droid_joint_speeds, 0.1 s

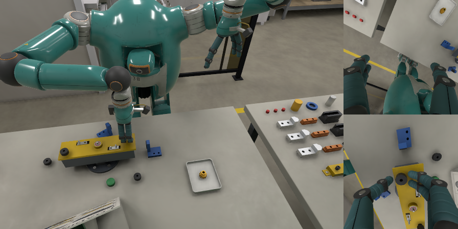R joints 93 51 -72 110 -88 89 -94, 419 -93 955, -1 -1 -100, 99 -13 -1, 32, tips 0 -25 146, 12 23 146, -12 24 147. L joints 110 95 -60 128 -55 103 -1, 300 270 1152, 1 0 -100, 42 -91 1, 126, tips 0 75 145, 12 -74 147, -12 -74 147. Torso joints 470. Base. Camera 939 -50 1548, -69 15 -70, 20 98 2

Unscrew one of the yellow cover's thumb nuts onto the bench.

[0.01, -0.01, 0.00, 0.00, -0.03, 0.00, 2.09, 0.74, 0.000, 0.000, 0.000, 0.000, 0.000, 0.000, 0.000, 0.000, 0.000, 0.00, 0.00, 0.00, 0.00, 0.00, 0.00, 0.00, 0.00, 0.000, 0.000, 0.000, 0.000, 0.000, 0.000, 0.000, 0.000, 0.000, 0.000, 0.000, 0.000, 0.00]
